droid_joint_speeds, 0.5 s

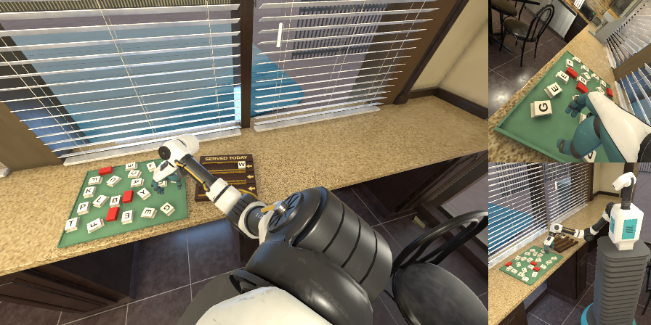R joints 25 19 87 45 -86 -43, 532 -275 61, -1 0 -100, 68 73 -1, 49, tips 15 14 124, 24 79 125, 6 79 125, -10 41 66, -21 39 60. Torso joints 442. Base. Head -56 46. Camera 38 -71 676, 39 -58 -72, -83 -56 0

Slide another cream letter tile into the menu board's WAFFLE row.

[0.16, -0.30, -0.21, -0.27, 0.02, -0.09, 0.49, 0.000, 0.000, 0.000, 0.000, 0.000, 0.000, 0.000, 0.000, 0.000, 0.000, 0.000, 0.000, 0.000, 0.000, 0.000, 0.000, 0.000, 0.000, 0.000, 0.00, 0.00]
